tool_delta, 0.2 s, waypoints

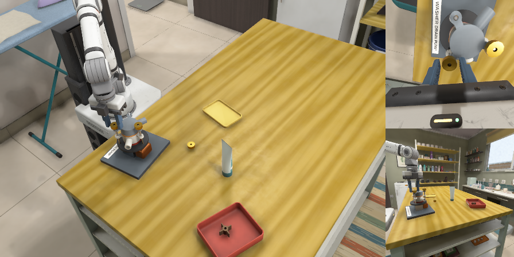R -336 854 912, 0 100 -1, 94 -1 -33, 37. Camera 1025, -5 70 71, 100 7 0

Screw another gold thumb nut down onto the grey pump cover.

R500500500500500435500
